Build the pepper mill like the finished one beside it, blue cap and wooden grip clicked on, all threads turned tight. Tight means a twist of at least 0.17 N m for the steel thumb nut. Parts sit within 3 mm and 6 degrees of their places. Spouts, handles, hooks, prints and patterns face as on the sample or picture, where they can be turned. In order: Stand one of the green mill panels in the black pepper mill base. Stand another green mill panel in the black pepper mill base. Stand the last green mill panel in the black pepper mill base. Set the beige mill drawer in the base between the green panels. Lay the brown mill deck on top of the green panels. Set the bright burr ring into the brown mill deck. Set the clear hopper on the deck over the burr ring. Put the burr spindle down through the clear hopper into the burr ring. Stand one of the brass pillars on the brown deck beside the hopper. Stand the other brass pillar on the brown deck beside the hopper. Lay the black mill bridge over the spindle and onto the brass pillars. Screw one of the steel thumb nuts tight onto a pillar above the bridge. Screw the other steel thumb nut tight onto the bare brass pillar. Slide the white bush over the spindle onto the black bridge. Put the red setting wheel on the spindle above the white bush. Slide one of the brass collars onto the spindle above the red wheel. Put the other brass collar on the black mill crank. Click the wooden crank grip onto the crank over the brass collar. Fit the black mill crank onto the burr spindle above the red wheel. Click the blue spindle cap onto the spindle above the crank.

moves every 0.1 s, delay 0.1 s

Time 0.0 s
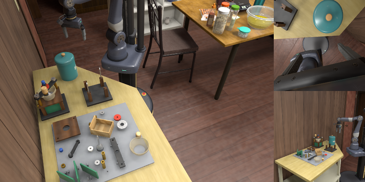C546 R401682541500600500403500525110e465615594

hold
R500497500
R500491500e500491500
R500483500e500482500
R499476500e500478500
R500475500e500480500
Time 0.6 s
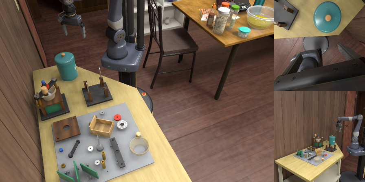C546 R401675541500600500403500525110e465609594

R500477500e500480500
R500480500e500480500
R499480500e500479500
R500482500e500479500
R500487500e500480500
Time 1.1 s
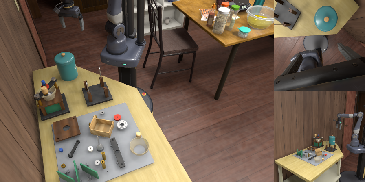C546 R401664540500600500403500525110e465598594

hold
hold
hold
hold
hold
B500501499
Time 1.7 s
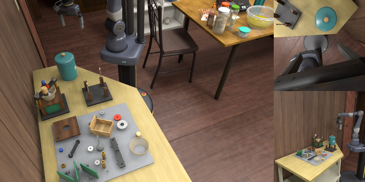C546 R401663540500600500403500525110e465596594

B500507496
B501516491
B501527486
B501537481
B502546476
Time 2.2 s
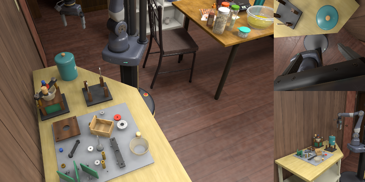C546 R407663540501600500404500529110e475596591

B503553471
B503558468
B504563466
B504567464
B504567464
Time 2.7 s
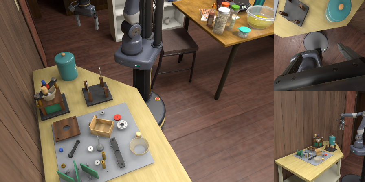C546 R430662537500600500408500539110e504596578

B504566464
B504566464
B503562466
B503557469
B503551472
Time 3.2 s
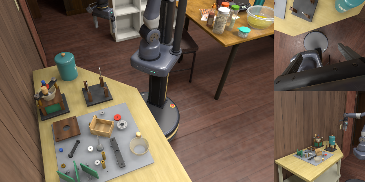C546 R454662529500600500414500551110e533596562

B502543477
B501534482
B501524487
R498500502 B501514492
hold
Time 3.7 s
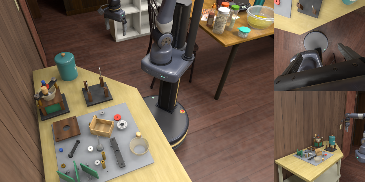C546 R467662524500600500418500557110e546596552

B501505497
B502511494
B504519489
B506525485
B508532481
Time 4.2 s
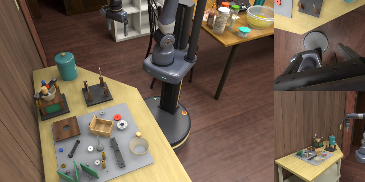C546 R470662522501600500420500559110e550596547

B509538478
B510543475
B512548471
B513553468
B514558466
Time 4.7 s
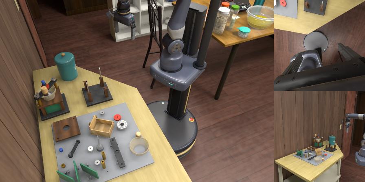C546 R482662511501600500425500567110e565596527

B515561464
B517564461
B518567459
B518569459
B518571458
